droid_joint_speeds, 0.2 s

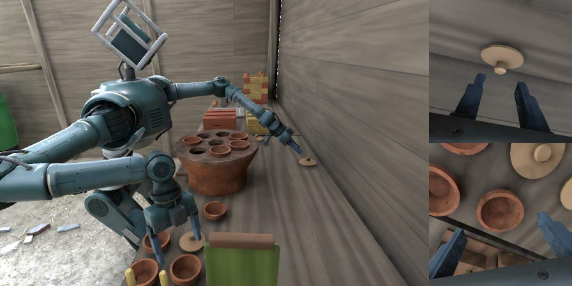R joints 100 107 -107 132 -108 82 -108, 288 -448 90, 15 -14 -98, 71 71 1, 93. L joints 94 21 -121 68 57 -39 75, 708 149 77, 71 -1 -70, 1 100 -1, 40. Torso joints 299. Base. Camera 429 -852 527, -10 92 -38, 99 9 -5

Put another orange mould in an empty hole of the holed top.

[-0.18, -0.11, -0.22, -0.16, -0.20, -0.34, 0.09, 0.16, 0.00, 0.00, 0.00, 0.00, 0.00, 0.00, 0.00, 0.64, 0.000, 0.000, 0.000, 0.00]
